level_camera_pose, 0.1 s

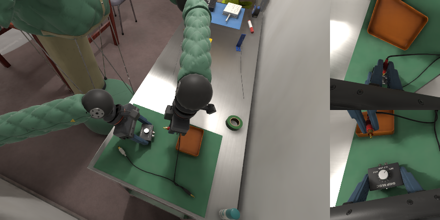R -45 564 265, 64 77 -7, -12 0 -99, 65. L 48 514 260, -17 98 2, -11 0 -99, 11. Camera 585, 4 84 55, 100 -5 0
R489641316564577493488500401065 L512628315483598502489500401011

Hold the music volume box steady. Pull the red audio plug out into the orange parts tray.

R489641316564577493488500401055 L521624314483598502489500401000
